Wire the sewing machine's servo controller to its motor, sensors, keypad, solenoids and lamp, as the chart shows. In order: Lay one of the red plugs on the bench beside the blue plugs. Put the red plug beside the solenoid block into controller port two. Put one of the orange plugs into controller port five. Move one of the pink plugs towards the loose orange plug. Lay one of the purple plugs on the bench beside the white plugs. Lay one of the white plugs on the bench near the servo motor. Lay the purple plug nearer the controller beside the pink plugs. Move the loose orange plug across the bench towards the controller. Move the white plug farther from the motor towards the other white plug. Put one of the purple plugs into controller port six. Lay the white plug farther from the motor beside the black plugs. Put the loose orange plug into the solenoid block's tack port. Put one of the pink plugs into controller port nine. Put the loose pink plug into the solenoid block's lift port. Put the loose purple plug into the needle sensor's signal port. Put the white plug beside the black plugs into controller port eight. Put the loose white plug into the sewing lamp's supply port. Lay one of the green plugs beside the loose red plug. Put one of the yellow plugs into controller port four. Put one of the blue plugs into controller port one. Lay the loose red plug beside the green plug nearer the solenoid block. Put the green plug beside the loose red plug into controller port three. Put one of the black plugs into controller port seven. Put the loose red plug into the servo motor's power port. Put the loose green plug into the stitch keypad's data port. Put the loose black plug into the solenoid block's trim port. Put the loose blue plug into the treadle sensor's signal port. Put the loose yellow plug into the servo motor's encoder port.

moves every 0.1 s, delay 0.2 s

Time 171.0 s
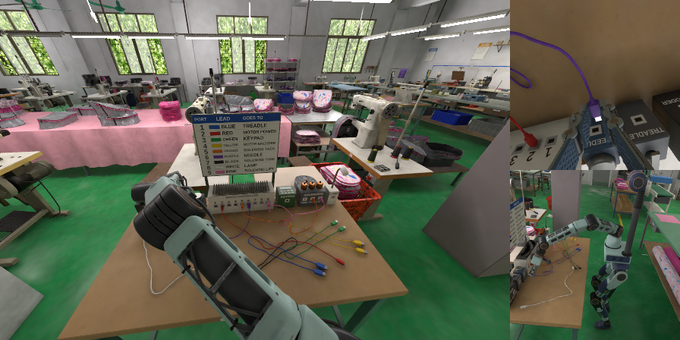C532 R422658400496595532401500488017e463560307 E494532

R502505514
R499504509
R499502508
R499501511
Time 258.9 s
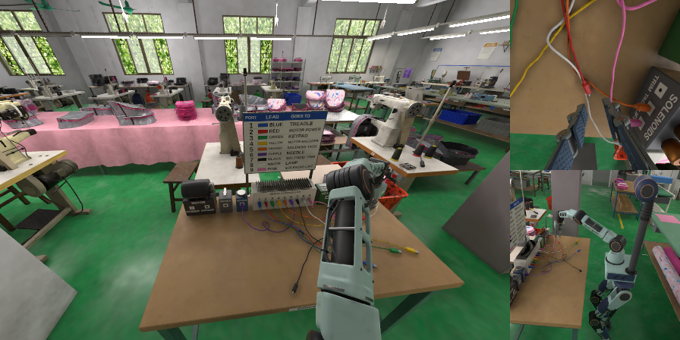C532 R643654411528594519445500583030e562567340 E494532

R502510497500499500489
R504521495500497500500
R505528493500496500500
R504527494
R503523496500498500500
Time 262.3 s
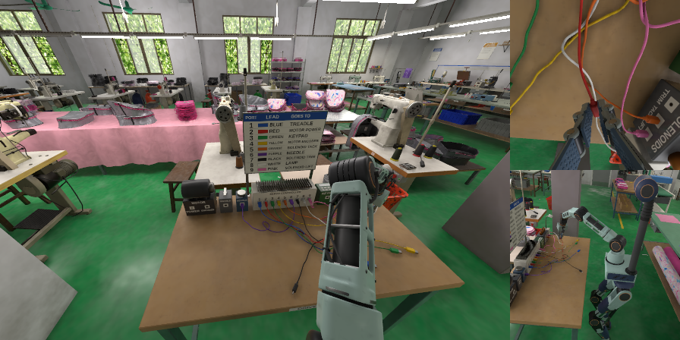C532 R638654403527594522438499578013e557554335 E494532

R453461485499495500500
R449465487499494501500
R444469489498492501500
R440474491498491500500
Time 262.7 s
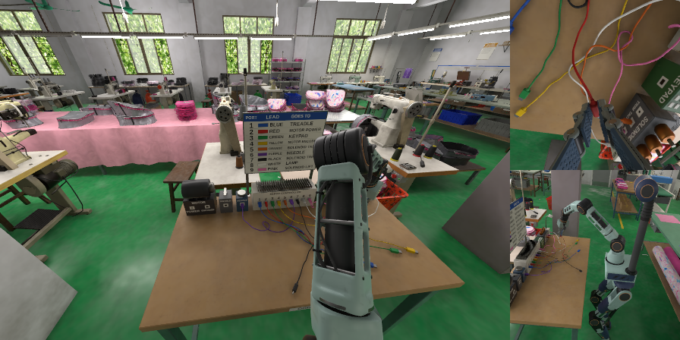C532 R618637397525593525432499573013e541535326 E494532

R438477491499491500500
R438479492499491501500
R438479492499491501500
R437479493499491501500
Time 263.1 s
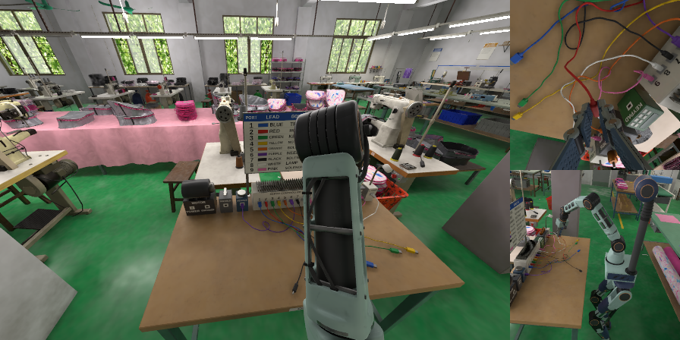C532 R595628393523594527423500564013e530525316 E494532

R436480493499491500500
R436484493499490500500e480487469
R435489494499490500500
R435496495499490501500
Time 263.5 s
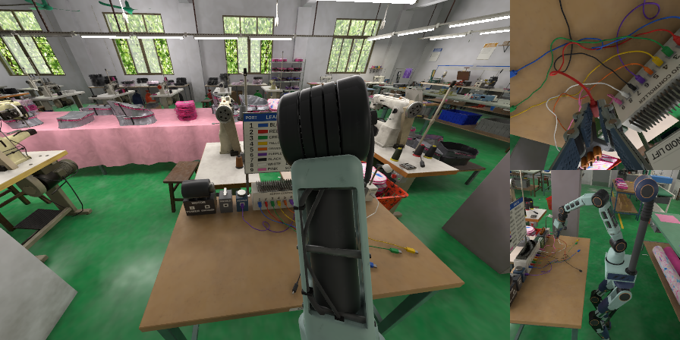C532 R568620390519594530415500553013e520516301 E494532

R437502497499490501500
R440508498500490501500
R439512498500491500500
R440514499500491500500
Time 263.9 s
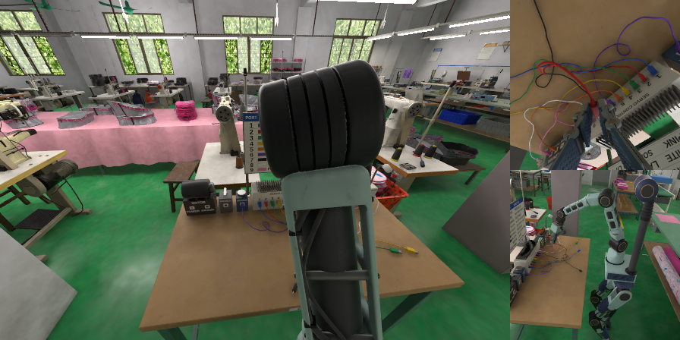C532 R540619388514594532408500539013e514513290 E494532

R439515499499490501500
R441515499500490501500
R441515498500490501500e478507500
R440514498500490501500e477509501
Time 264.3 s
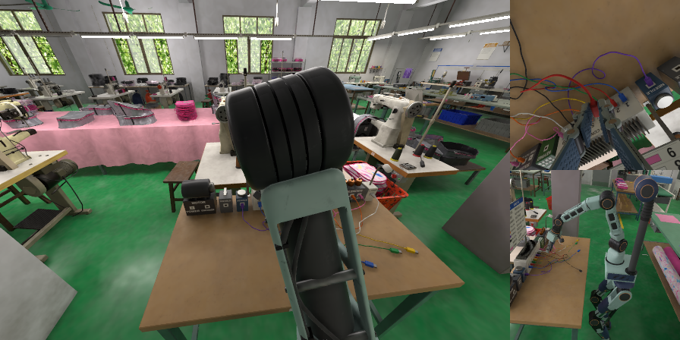C532 R514625387509594533403500526013e507514289 E494532

R442513498500491500500e479509502
R453511499500493500500e484508502
R468508499500495501500e489506502
R484504500
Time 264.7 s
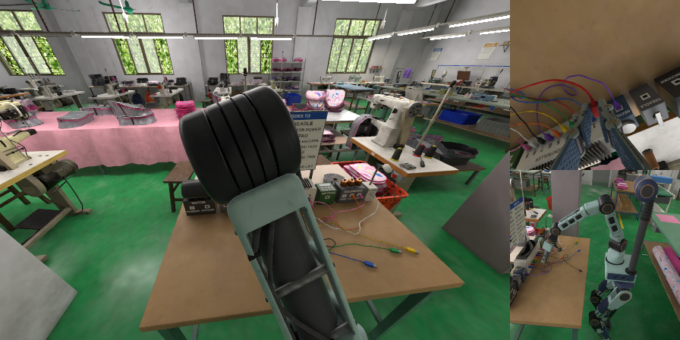C532 R489631386505594534401501513013e497518289 E494532

R495501500500498501500
hold
hold
hold
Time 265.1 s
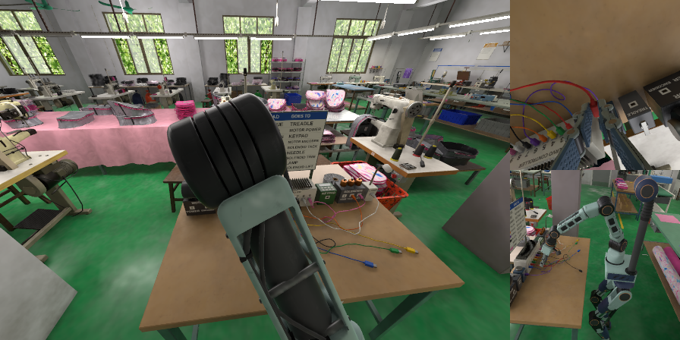C532 R483632386503594534400500509013e494519290 E494532

hold
R485504501501499500500
R469508502501497500500
R457511502502496499500
R452512502502495500500
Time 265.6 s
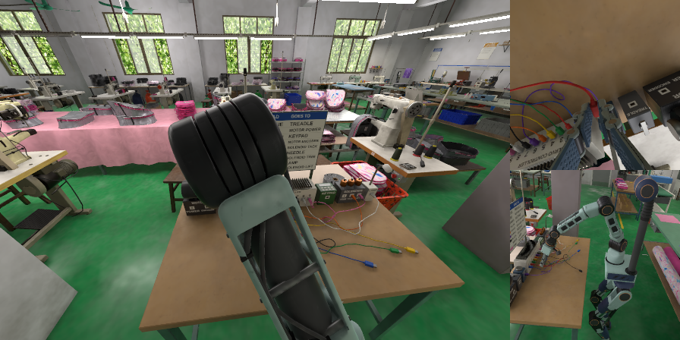C532 R481633386502594534400499508013e493520290 E494532

R451512502502495500500
R451512503502495501500
R449512503503495501500
R450512503503494501500
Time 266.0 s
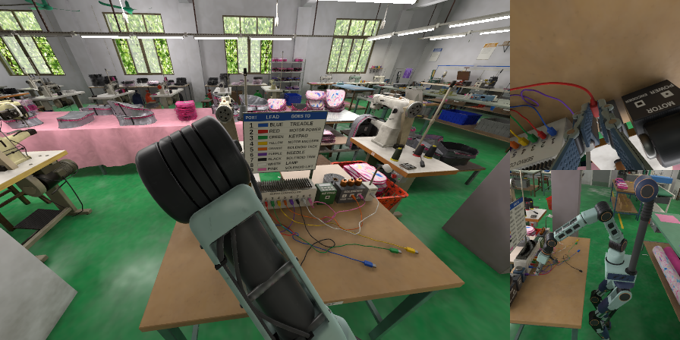C532 R462638387501593536400501501013e483526291 E494532

R451512503502494501500
R450513503502495501500
R452514505502496501500
R454517508502496501500
